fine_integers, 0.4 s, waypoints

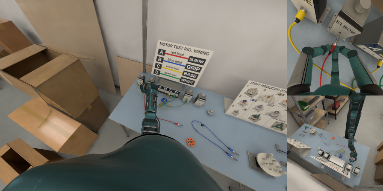R 666 144 53, 54 -6 -84, -11 -99 0, 5, tips 0 -21 151, 6 4 154, -4 2 151. Base. Camera 101 21 752, 57 17 -81, 29 -96 0
66573,14350,5281,29779,-1686,8767,519,0,-2124,15113,614,354,15362,-377,218,15135,0,0,0

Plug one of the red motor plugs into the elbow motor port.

67544,14263,5390,29779,-1693,8780,1863,0,-472,14370,-2107,-1258,13216,1943,-1194,13301,-7,0,3
